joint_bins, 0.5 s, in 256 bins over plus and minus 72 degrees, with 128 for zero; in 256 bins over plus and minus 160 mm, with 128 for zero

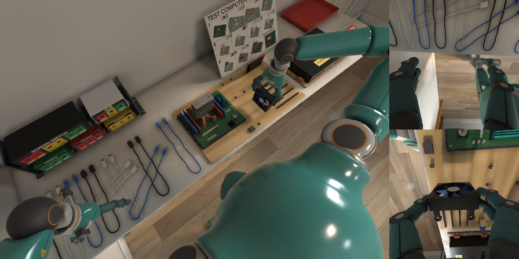R joints 100 104 -82 130 99 -77 48, 368 -345 119, 0 0 -100, 100 -1 0, 84, tips 0 -52 145, 12 49 146, -12 49 147. L joints 53 137 -31 131 -52 71 -65, 303 384 218, 0 0 -100, 0 -100 0, 126, tips 0 75 145, 12 -74 147, -12 -74 147. Torso joints 427. Base. Camera 133 149 795, 38 -21 -90, -58 -81 -5

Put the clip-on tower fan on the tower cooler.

138 93 136 127 130 118 85 140 128 128 128 128 128 128 128 128 128 127 127 128 128 127 128 129 255 128 128 128 128 128 128 128 128 128 130 128 128 128
